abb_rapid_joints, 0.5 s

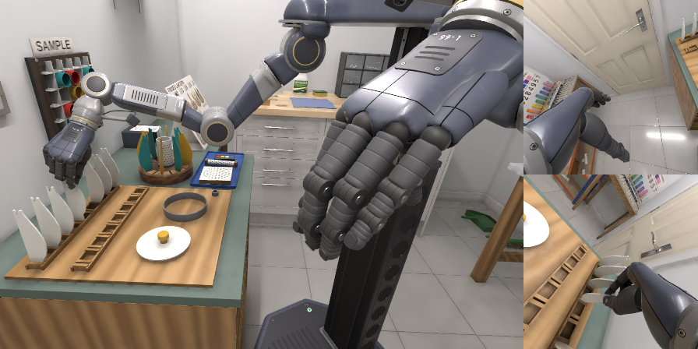R joints 23 50 -7 55 39 -82 -81, 651 -295 137, 25 -13 -96, 48 88 0, 0, tips 15 39 125, 17 52 126, 6 44 68, -10 40 60, -21 40 54. L joints 86 80 -49 127 84 -99 33, 361 311 358, 0 0 -100, -100 0 0, 96, tips 15 12 123, 21 -106 124, 4 -106 125, -13 -107 122, -28 -104 102. Torso joints 651. Base. Camera 537 449 485, -43 -79 -44, -89 46 5
T_ROB_R: MoveAbsJ [22.5,50.3,-7.3,55.1,39.0,-81.8,-81.0], vmax, fine, tool0;
T_ROB_R: g_MoveTo 0.0;
T_ROB_R: Set_thumb [15.2,38.9,124.5];
T_ROB_R: Set_index [16.8,52.2,125.6];
T_ROB_R: Set_middle [6.3,43.9,68.1];
T_ROB_R: Set_ring [-10.0,40.3,60.5];
T_ROB_R: Set_little [-20.9,40.0,54.2];
T_ROB_L: MoveAbsJ [86.4,79.5,-49.0,127.0,83.6,-98.9,32.8], vmax, fine, tool0;
T_ROB_L: g_MoveTo 96.0;
T_ROB_L: Set_thumb [15.1,12.0,123.1];
T_ROB_L: Set_index [21.1,-105.7,124.2];
T_ROB_L: Set_middle [4.0,-106.2,125.3];
T_ROB_L: Set_ring [-12.5,-106.9,121.5];
T_ROB_L: Set_little [-28.1,-104.4,102.2];
Set_torso [650.9];
Set_base [0.0,0.0,0.0];

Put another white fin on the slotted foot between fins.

T_ROB_R: MoveAbsJ [23.7,32.9,-7.2,90.6,27.1,-86.7,-57.6], vmax, fine, tool0;
T_ROB_R: Set_thumb [16.1,48.7,121.6];
T_ROB_R: Set_index [18.3,42.7,122.1];
T_ROB_R: Set_middle [6.3,43.9,63.7];
T_ROB_R: Set_ring [-10.0,41.3,57.5];
T_ROB_R: Set_little [-21.4,41.0,51.3];
T_ROB_L: MoveAbsJ [86.3,79.6,-49.1,127.0,83.5,-98.9,32.8], vmax, fine, tool0;
Set_base [-0.1,-0.1,0.0];
